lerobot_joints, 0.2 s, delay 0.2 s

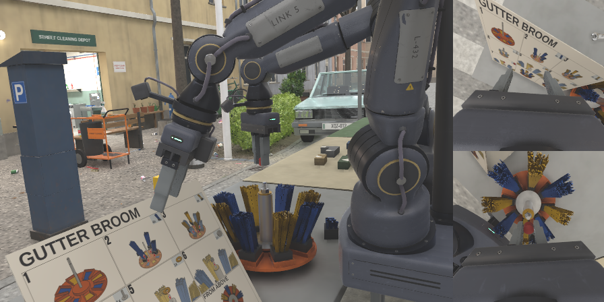R joints -85 58 -71 94 37 73 -51, 380 54 274, 0 0 -100, 87 -50 0, 21. L joints 28 -9 -7 114 -15 41 -9, 346 462 303, 37 15 -92, 37 -93 0, 66. Torso joints 571. Base. Camera -47 905 473, 52 -84 -18, -85 -52 -6
{"right_j1.pos": -85.5, "right_j2.pos": 58.3, "right_j3.pos": -70.6, "right_j4.pos": 94.1, "right_j5.pos": 36.8, "right_j6.pos": 73.3, "right_j7.pos": -51.2, "right_grip.pos": 19, "left_j1.pos": 28.1, "left_j2.pos": -8.7, "left_j3.pos": -7.0, "left_j4.pos": 113.7, "left_j5.pos": -15.5, "left_j6.pos": 41.0, "left_j7.pos": -8.9, "left_grip.pos": 60, "t1.pos": 570.7, "forward.pos": 0.0, "left.pos": 0.0, "turn_left.pos": 0.0}

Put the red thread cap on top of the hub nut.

{"right_j1.pos": -84.7, "right_j2.pos": 59.4, "right_j3.pos": -68.8, "right_j4.pos": 96.1, "right_j5.pos": 38.0, "right_j6.pos": 70.1, "right_j7.pos": -51.9, "right_grip.pos": 8, "left_j1.pos": 28.1, "left_j2.pos": -8.7, "left_j3.pos": -7.0, "left_j4.pos": 113.7, "left_j5.pos": -15.5, "left_j6.pos": 41.0, "left_j7.pos": -8.9, "left_grip.pos": 60, "t1.pos": 570.7, "forward.pos": 0.0, "left.pos": 0.2, "turn_left.pos": 0.0}
